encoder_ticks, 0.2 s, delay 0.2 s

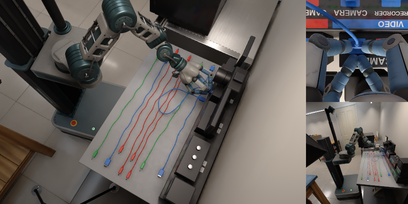R joints 31 -68 34 118 44 -18 -1, 724 25 131, 87 -18 -47, 47 63 62, 14, tips 0 -23 156, 22 0 156, 0 10 151, -8 0 150. Torso joints 564. Base. Camera 588 -470 1035, -9 37 -93, 96 27 2
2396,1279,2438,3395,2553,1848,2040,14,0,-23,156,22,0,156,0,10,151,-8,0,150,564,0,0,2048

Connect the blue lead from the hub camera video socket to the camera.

2395,1305,2461,3359,2545,1828,2020,0,0,10,135,-24,0,117,0,-22,123,23,0,123,564,0,0,2048
